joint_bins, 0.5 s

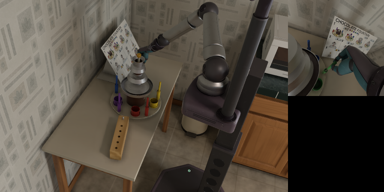R joints 62 70 34 84 12 6 -54, 575 -288 208, 5 17 -98, 98 -17 2, 2, tips 17 33 124, 17 55 126, 6 45 62, -10 43 56, -22 42 51. Torso joints 894. Base. Camera -116 1192 1398, 30 -68 -67, -89 -46 7

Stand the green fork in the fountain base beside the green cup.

129 146 130 118 122 123 122 0 128 128 128 128 128 128 128 128 128 128 128 128 128 128 128 128 128 128 128
